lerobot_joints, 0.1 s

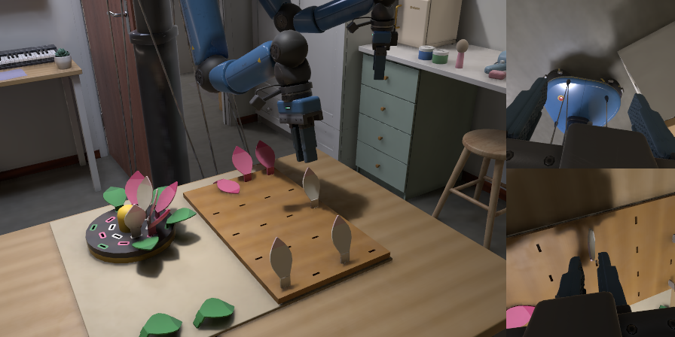R joints 43 9 109 -1 -101 -84, 408 -531 129, 19 -22 -96, 62 -73 29, 19. L joints -22 32 82 0 -113 21, 572 22 160, 0 0 -100, 0 -100 0, 94. Torso joints 717. Base. Camera 488 -1477 581, -18 87 -45, 98 19 -3
{"right_j1.pos": 43.3, "right_j2.pos": 8.8, "right_j3.pos": 109.0, "right_j4.pos": -1.5, "right_j5.pos": -101.0, "right_j6.pos": -83.9, "right_grip.pos": 20, "left_j1.pos": -21.5, "left_j2.pos": 31.6, "left_j3.pos": 81.8, "left_j4.pos": -0.1, "left_j5.pos": -113.4, "left_j6.pos": 21.5, "left_grip.pos": 100, "t1.pos": 716.6, "forward.pos": 0.0, "left.pos": 0.0, "turn_left.pos": 0.0}

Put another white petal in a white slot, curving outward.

{"right_j1.pos": 43.3, "right_j2.pos": 8.8, "right_j3.pos": 108.1, "right_j4.pos": -1.4, "right_j5.pos": -100.1, "right_j6.pos": -83.9, "right_grip.pos": 20, "left_j1.pos": -21.5, "left_j2.pos": 31.7, "left_j3.pos": 81.8, "left_j4.pos": -0.1, "left_j5.pos": -113.4, "left_j6.pos": 21.5, "left_grip.pos": 100, "t1.pos": 716.6, "forward.pos": 0.0, "left.pos": -0.1, "turn_left.pos": 0.0}
